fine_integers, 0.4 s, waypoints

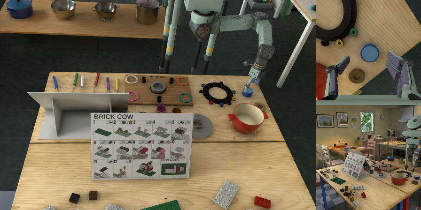R 552 270 67, -1 0 -100, -68 73 0, 96. Base. Camera 1750 -464 1139, -69 12 -71, 8 99 9
55204,27048,6728,11537,-29134,30,9609,0,0,0

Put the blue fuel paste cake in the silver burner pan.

54686,27031,5559,11717,-29212,22,7607,-12,-23,1
